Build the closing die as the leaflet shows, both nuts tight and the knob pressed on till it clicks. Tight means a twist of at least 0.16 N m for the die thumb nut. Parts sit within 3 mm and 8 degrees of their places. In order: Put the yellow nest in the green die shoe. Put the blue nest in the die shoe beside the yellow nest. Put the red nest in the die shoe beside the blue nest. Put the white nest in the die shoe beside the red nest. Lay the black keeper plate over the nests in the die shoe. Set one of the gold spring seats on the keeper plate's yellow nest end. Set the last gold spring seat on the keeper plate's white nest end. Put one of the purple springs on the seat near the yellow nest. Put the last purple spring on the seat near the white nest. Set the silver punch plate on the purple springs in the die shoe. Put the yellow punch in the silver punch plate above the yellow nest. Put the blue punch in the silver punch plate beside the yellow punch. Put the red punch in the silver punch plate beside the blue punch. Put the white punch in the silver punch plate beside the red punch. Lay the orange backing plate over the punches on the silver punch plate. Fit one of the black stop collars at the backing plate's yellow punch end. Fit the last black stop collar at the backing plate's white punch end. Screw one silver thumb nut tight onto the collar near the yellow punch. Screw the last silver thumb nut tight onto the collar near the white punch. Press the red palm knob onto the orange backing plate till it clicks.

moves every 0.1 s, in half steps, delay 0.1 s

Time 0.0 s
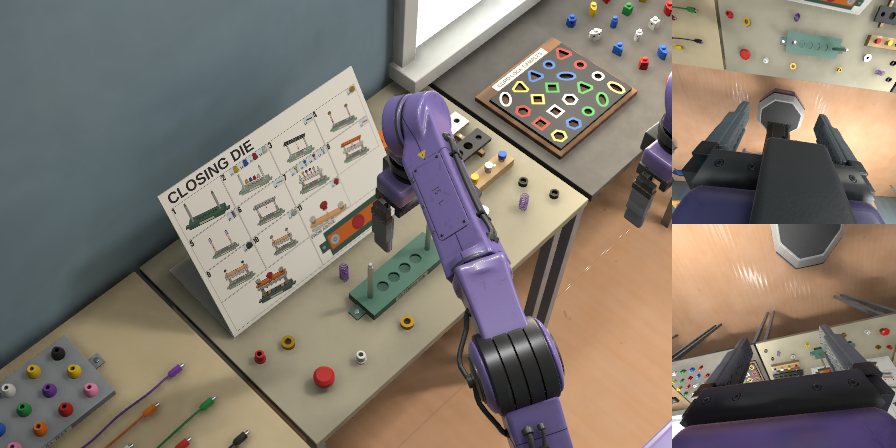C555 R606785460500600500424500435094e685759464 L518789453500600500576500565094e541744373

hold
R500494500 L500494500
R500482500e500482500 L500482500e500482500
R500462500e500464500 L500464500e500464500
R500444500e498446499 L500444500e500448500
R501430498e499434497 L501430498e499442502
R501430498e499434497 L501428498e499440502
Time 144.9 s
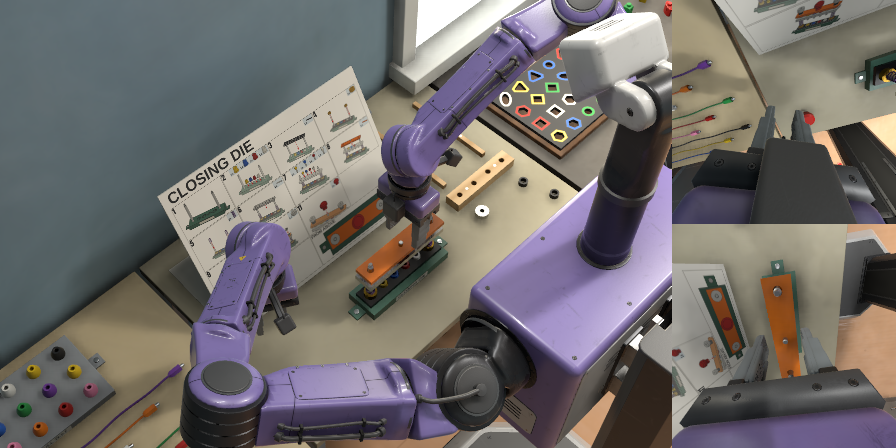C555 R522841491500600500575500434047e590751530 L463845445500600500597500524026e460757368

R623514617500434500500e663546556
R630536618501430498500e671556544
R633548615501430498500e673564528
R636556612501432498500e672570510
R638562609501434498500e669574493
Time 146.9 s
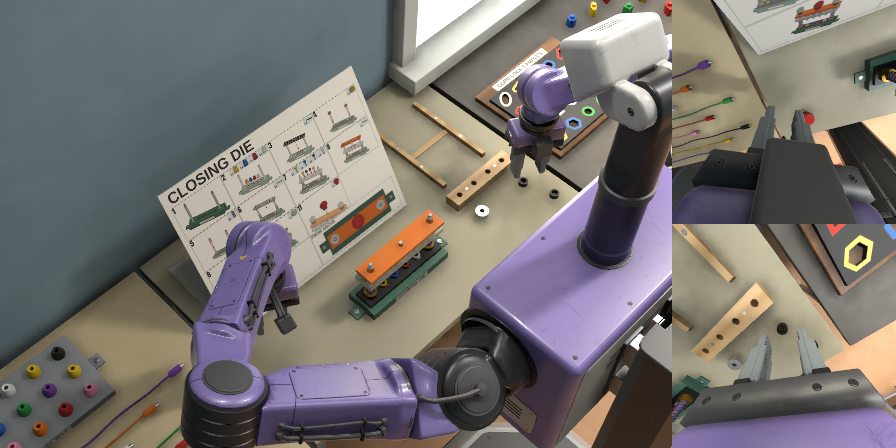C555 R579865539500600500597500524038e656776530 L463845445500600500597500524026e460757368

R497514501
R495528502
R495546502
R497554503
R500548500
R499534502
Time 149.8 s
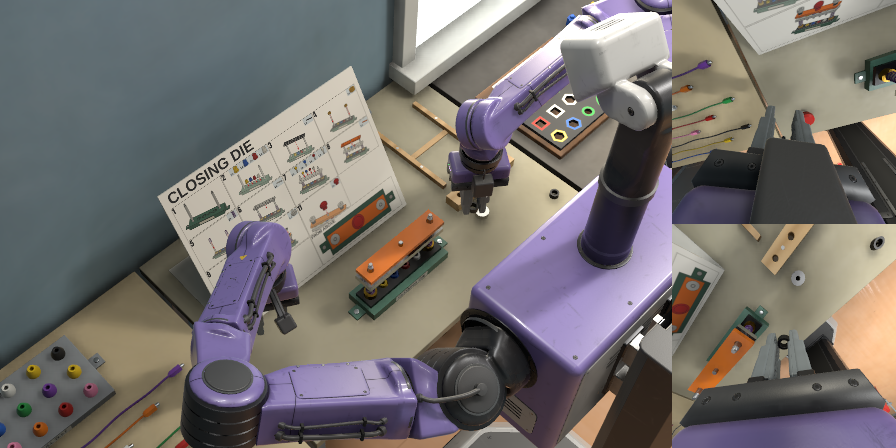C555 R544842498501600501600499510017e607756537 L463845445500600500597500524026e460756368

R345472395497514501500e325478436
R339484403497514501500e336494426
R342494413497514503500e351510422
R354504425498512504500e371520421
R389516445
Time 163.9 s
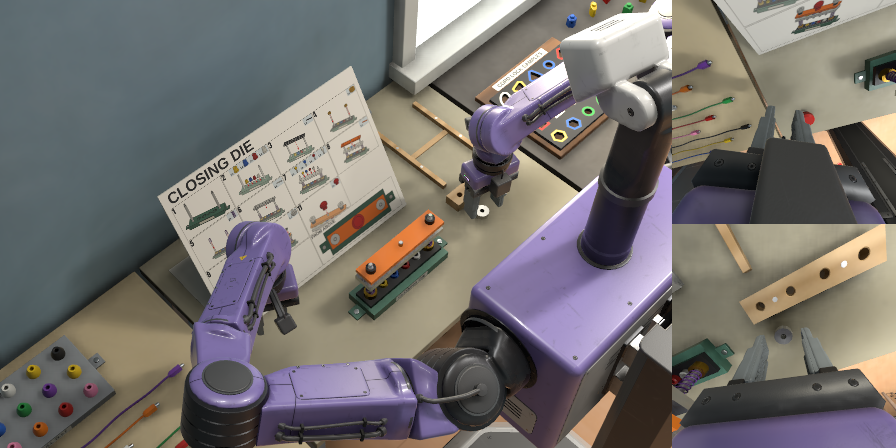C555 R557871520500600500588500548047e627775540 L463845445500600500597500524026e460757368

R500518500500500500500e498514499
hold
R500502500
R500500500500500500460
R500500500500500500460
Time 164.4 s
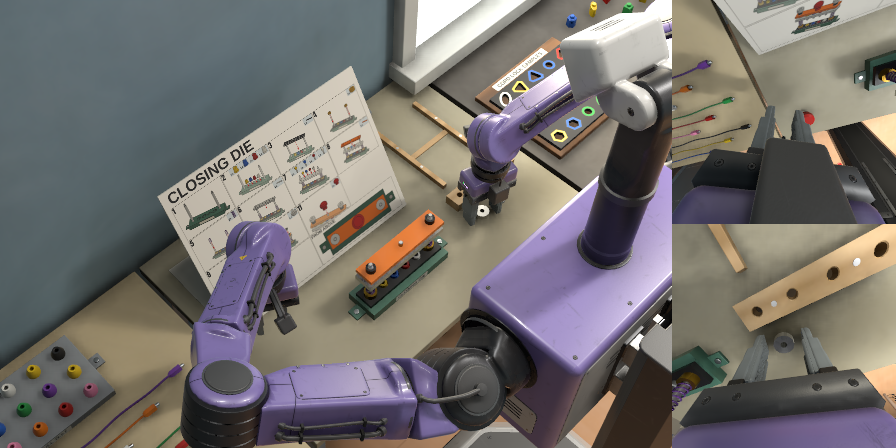C555 R557874520500600500588500548045e627777540 L463845445500600500597500524026e460757368

R500500500500500500470
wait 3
R501486498
R499470493500498500500
R491444472500490500500
R482424442500482500500
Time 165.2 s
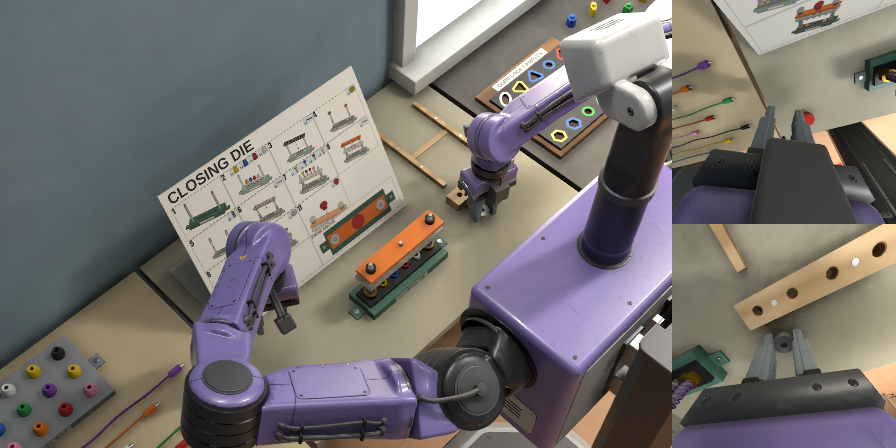C555 R557872520500600500588500548026e628776540 L463845445500600500597500524026e460757368

R471418407500472500500
R462422378500466500500e425462502
R452428361499460497500e397464501
R443432357499456497500e374466493
R425434362498452499500e359466482
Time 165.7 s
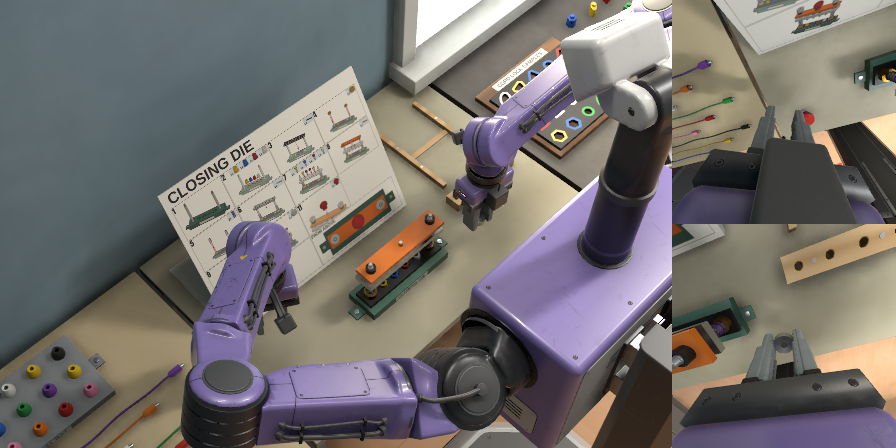C555 R551858501500600500577500564026e614768540 L463845445500600500597500524026e460757368

R406436376500448500500e353468471
R385438395499446502500
R367440415497446501500
R353444436497450501500e374492445
R345448450497454501500e384500440
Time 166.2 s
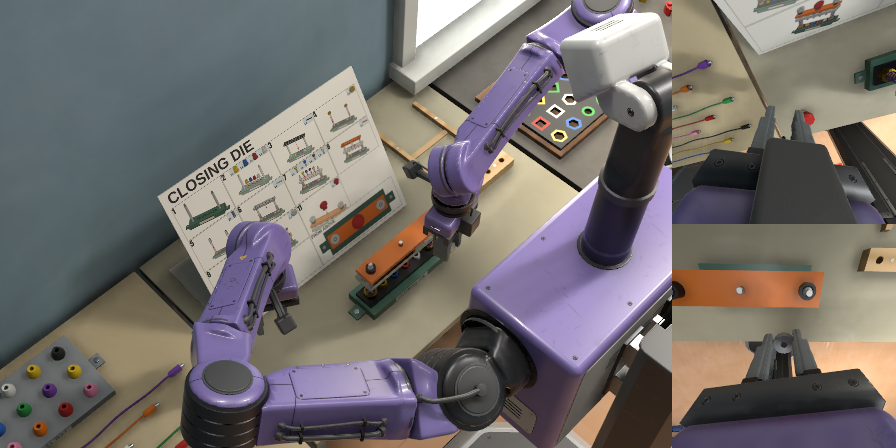C555 R532846480501600501551499586026e587763533 L463845445500600500597500524026e460757368

R351456461499460502500e396510439
R367468470499468502500
R401490481499476502500
R437508490
R467516496499492502500
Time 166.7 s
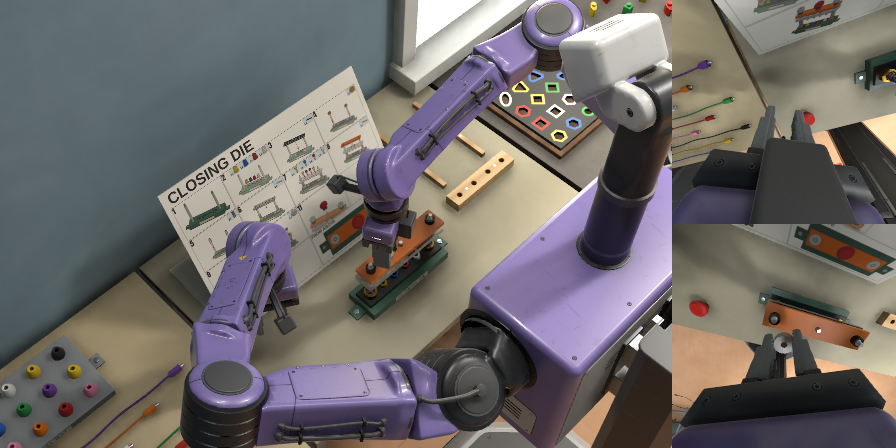C555 R507840473501600500530499595026e571765523 L463845445500600500597500524026e460757368

hold
hold
hold
hold
hold
hold
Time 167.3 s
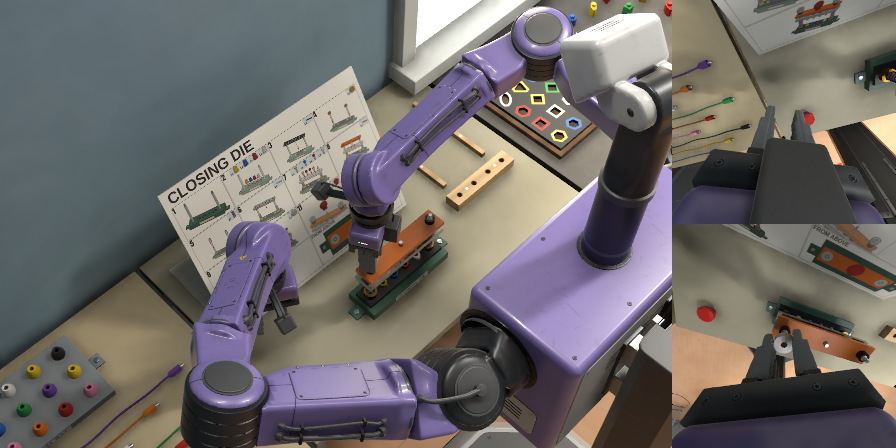C555 R504842473500600500528500596026e569767522 L463845445500600500597500524026e460757368

R498502504
R498506504
R498510504
R499512502
R500514500
R500512500
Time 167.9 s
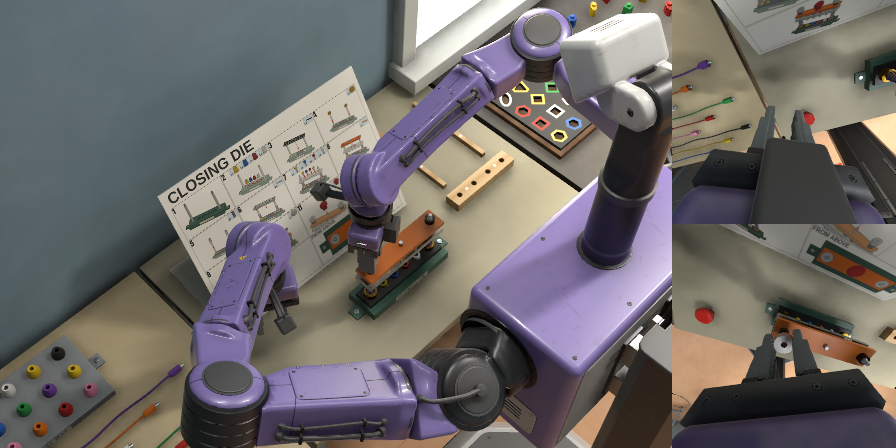C555 R504843474500600500528500596026e569768522 L463845445500600500597500524026e460757368

R500510500
hold
hold
hold
R501502503500548500500e499490497
R499502502500596500500
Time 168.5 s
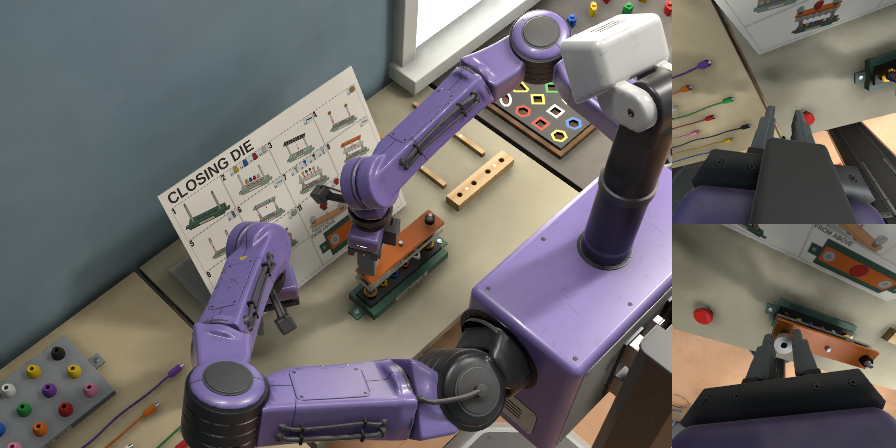C555 R504844473500600500531500595025e569768522 L463845445500600500597500524026e460757368

R499502502500638500500e492456483
R499502502500656500500
R499502502500662500500e493446477
R499502502501664498500
R499502502501666498500e491444470
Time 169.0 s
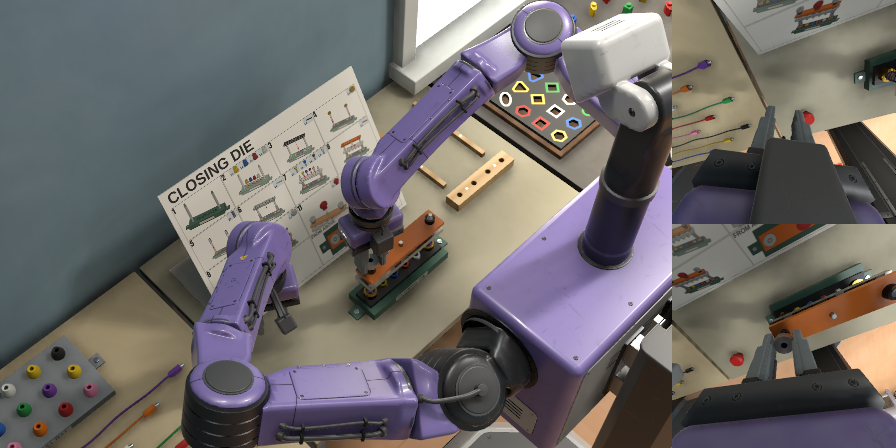C555 R504845474500600500595500530025e568759518 L463845445500600500597500524026e460757368

R499502502501666498500
R499502502501666498500e489444460
R497502501501666498500
R497502501500666500500e489444449
R497502501500666500500
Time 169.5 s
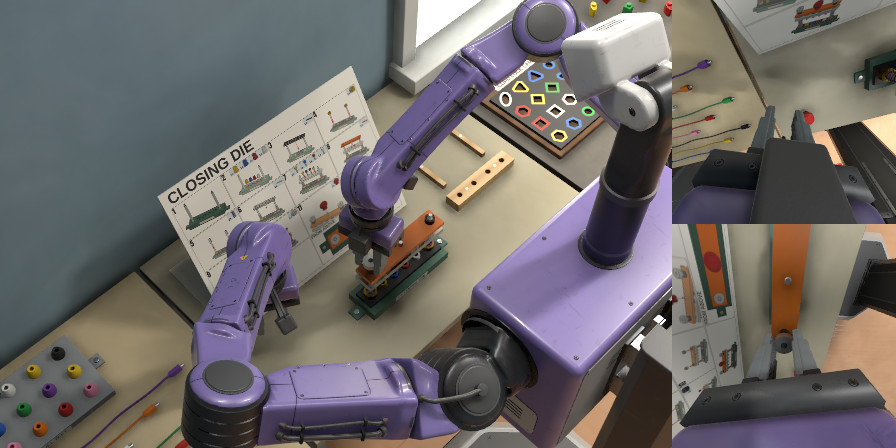C555 R504845474500600500572500430025e566747511 L463845445500600500597500524026e460757368

R497502501500666500500e489446441
R497502501501666498500
R497502503501666498500e488452432
R497502503501666498500
R497502503502666501500e489460425
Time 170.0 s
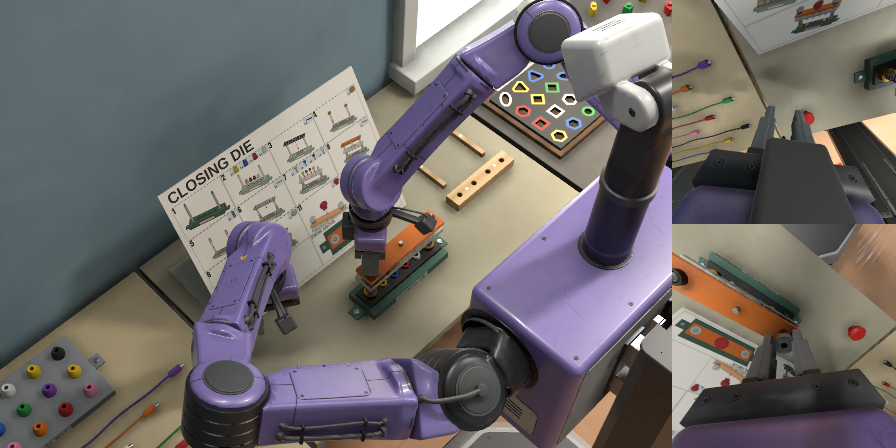C555 R504845473501600499473500404025e564737499 L463845445500600500597500524026e460757368

R497502503502666501500e492468438
R498502504502666501500e494480454
R498502504503666499500e497490472
R498502504503666499500e497496486
R498502504501666498500e496498489
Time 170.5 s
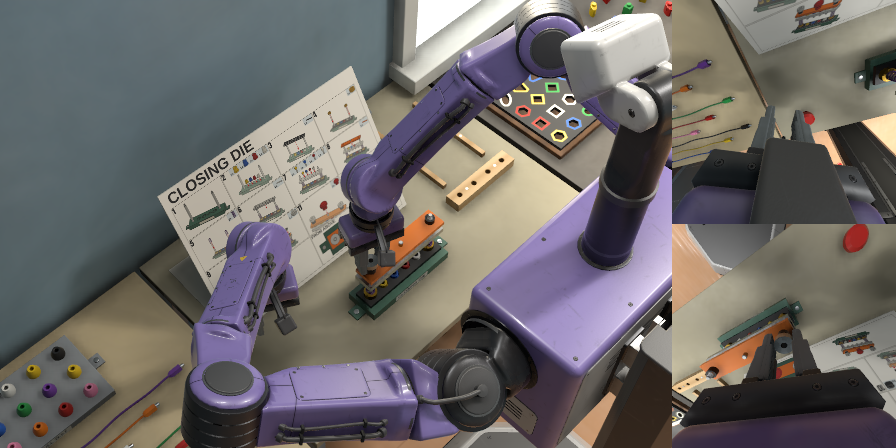C555 R504845473500600500402500478025e564733491 L463845444500600500597500524026e460757368

R498502504501666498500e496496485
R498502504501658498500e496496483
R500502504501618498500
R500502504500572500500
hold
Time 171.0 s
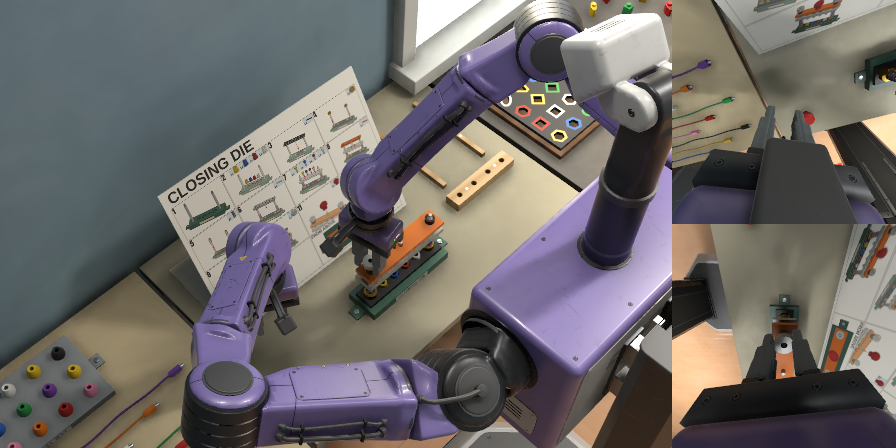C555 R504845473500600500423500563025e563732488 L463845444500600500597500524026e460757368

hold
hold
hold
R500502504501500498511
hold
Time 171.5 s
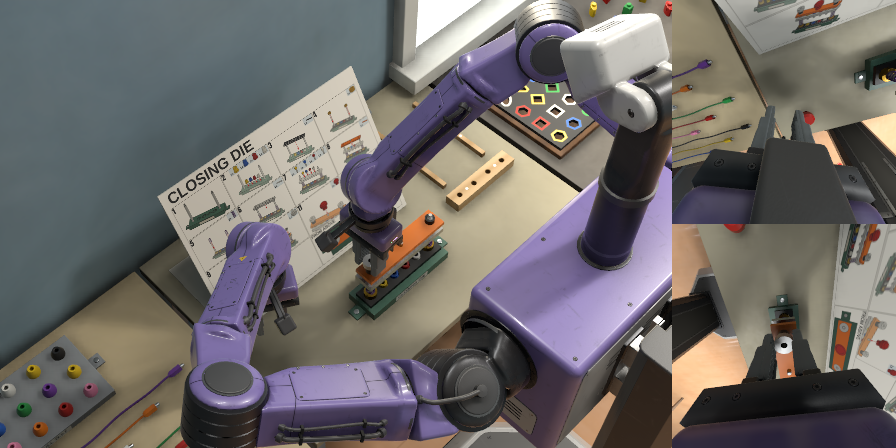C555 R504845474500600500426500568036e563732488 L463845444500600500597500524026e460757368

R500502500500490500500
R501500498500450500500e501510527
R502500496500404500500
R501500498500364500500e507530569
R499500502500344500500
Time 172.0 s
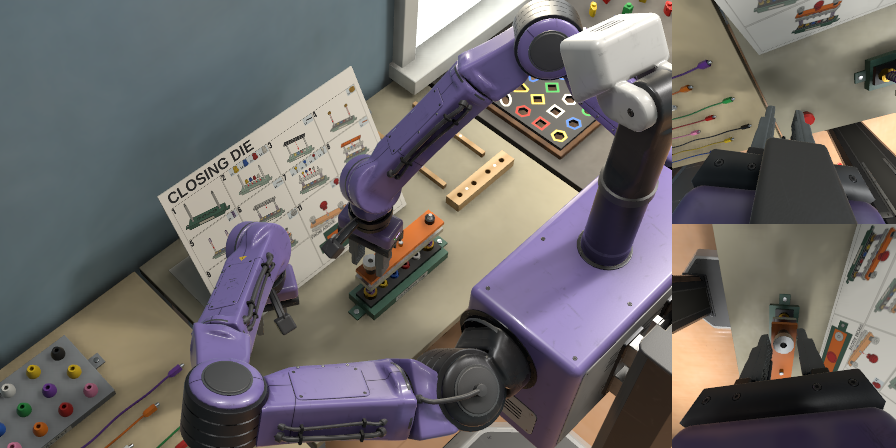C555 R504845473501600500407500537036e563734493 L463845445500600500597500524026e460757368

R499500502499338502500e509546578
R499500502499336502500
R500500500500334500500e511554570
R500500500500334500500
R500500500500334500500e510560561
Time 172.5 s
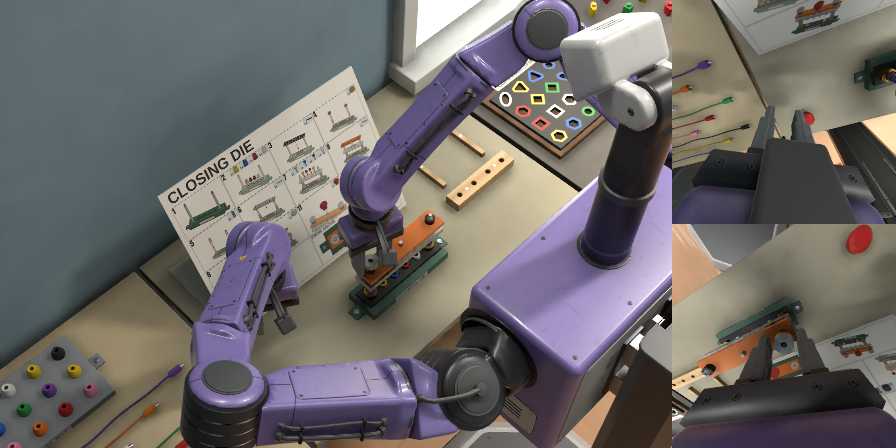C555 R504845474500600500423500436036e565743506 L463845445500600500597500524026e460757368

R499500502500334500500
R499500502500334500500e511562551
R499500502500334500500
R500500500500334500500e510566542
R500500500500334500500
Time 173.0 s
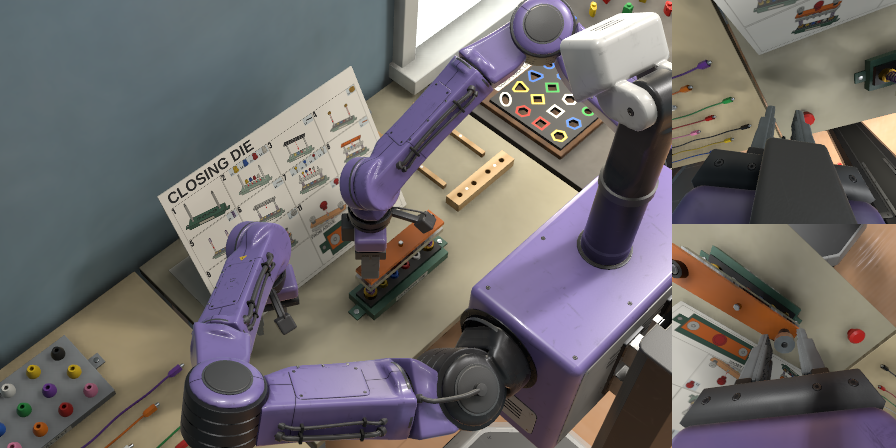C555 R504845474500600500521500402036e567754516 L463845445500600500597500524026e460757368

R500500500499334502500e510562533
R502500501499334502500
R502500501500334500500e512560527
R502500501500332500500
R499500502500332500500e509562519
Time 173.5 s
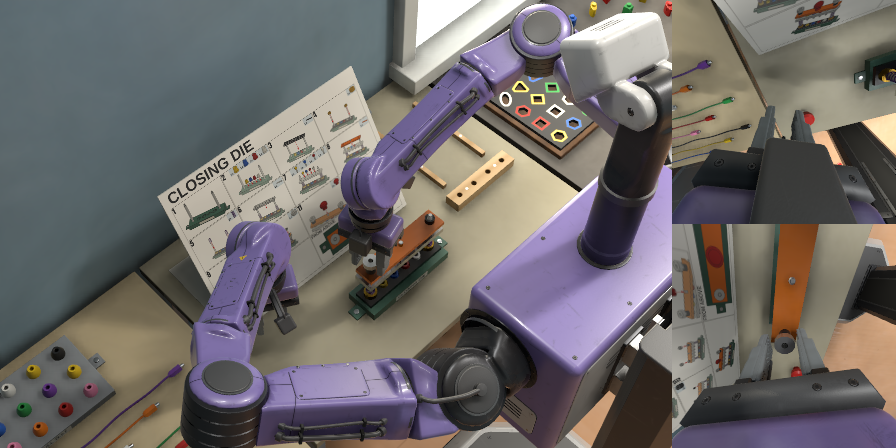C555 R504845474500600500596500472036e569766521 L463845445500600500597500524026e460757368

R499500502500332500500
R500500500500334500500e508558512
R500500500499334502500
R500500500499334502500e509558508
R500500500499342502500
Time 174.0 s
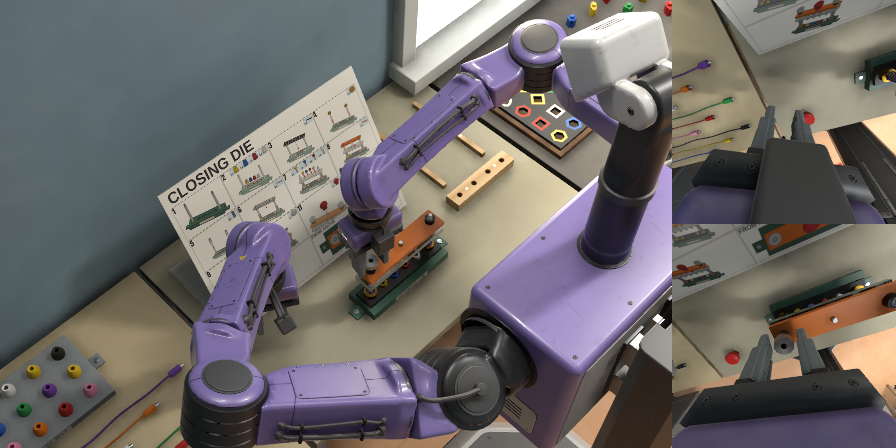C555 R504845474500600500569500572036e570776523 L463845445500600500597500524026e460757368

R500502500500382500500
R500502500500428500500
hold
hold
hold
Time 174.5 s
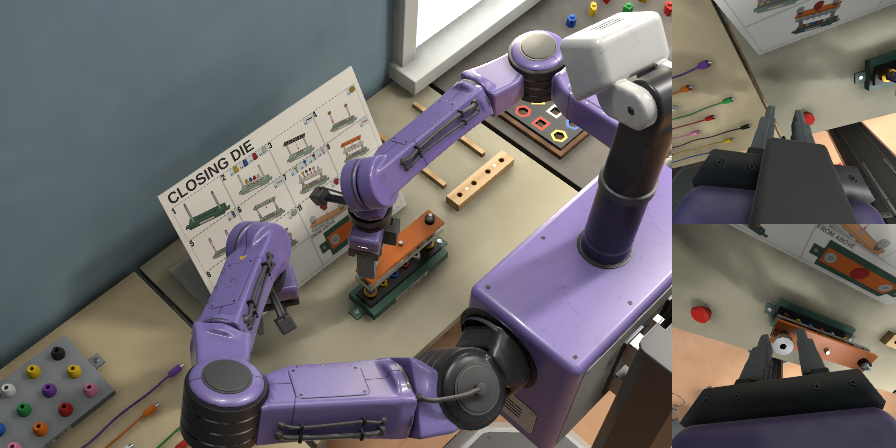C555 R504845474501600500524500597036e570781524 L463845445500600500597500524026e460756368

hold
R500498500500500500464
hold
R501498503
hold
R501498503502508501500
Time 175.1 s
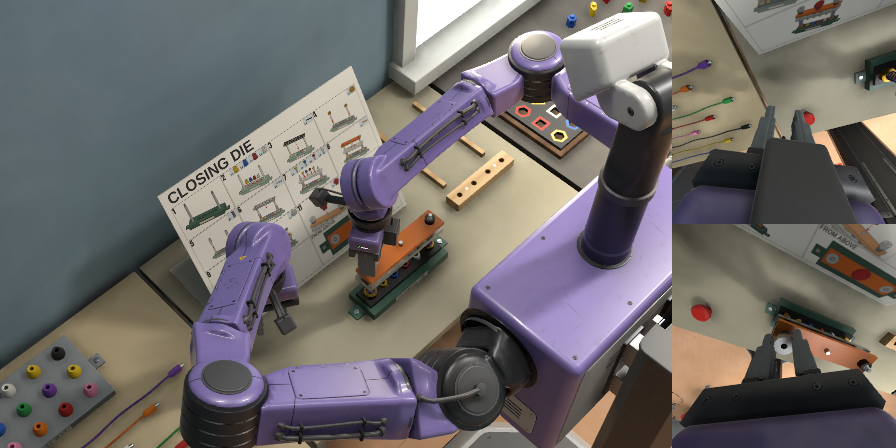C555 R504845473500600499523500597025e570781524 L463845445500600500597500524026e460756368

R501498503502550501500e498490499
R501500503502596501500
R501500503500636500500e495462496
R501500503500656500500
R501500503501664498500e494448493
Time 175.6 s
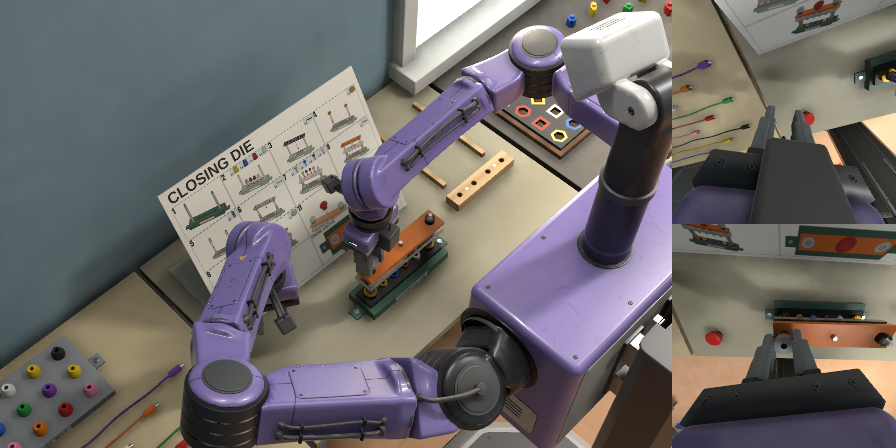C555 R504845474500600499572500570025e570776523 L463845445500600500597500524026e460757368

R501500503501668498500
R500500500501668498500e489446484
R500500500501670498500
R500500500501670498500e491444481
R499500502501670498500
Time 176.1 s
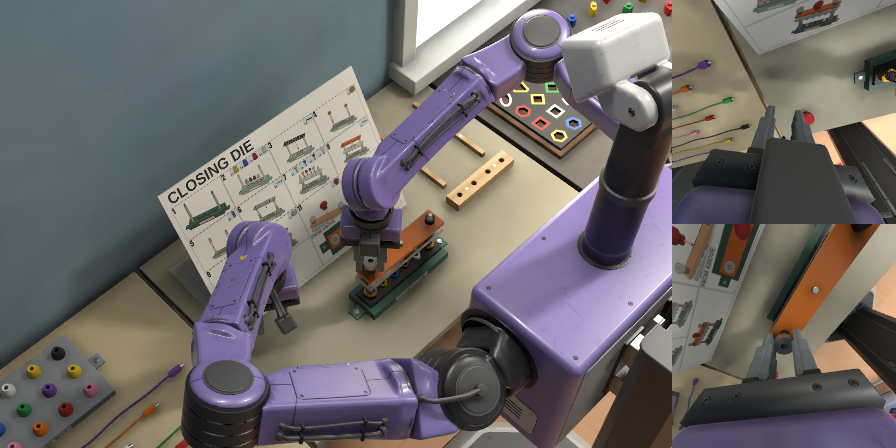C555 R504845474500600500595500470025e569765521 L463845445500600500597500524026e460757368

R497500501501668498500e493444477
R497500501500668500500
R497500501500668500500e491444470
R497500501500670500500
R497500501500670500500e491442461
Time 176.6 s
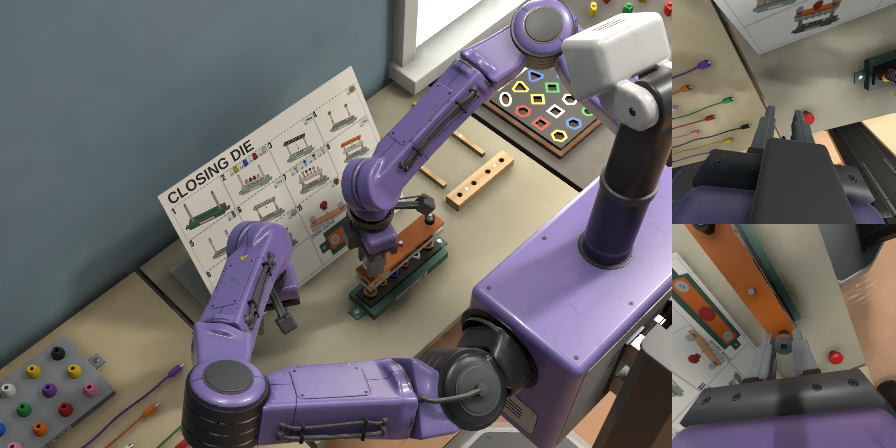C555 R504845473500600500518500402025e567755516 L463845445500600500597500524026e460757368

R497500503500670500500
R497500503500670500500e491442450
R497500503500670500500
R497500503500670500500e491444441
R498500504501670498500
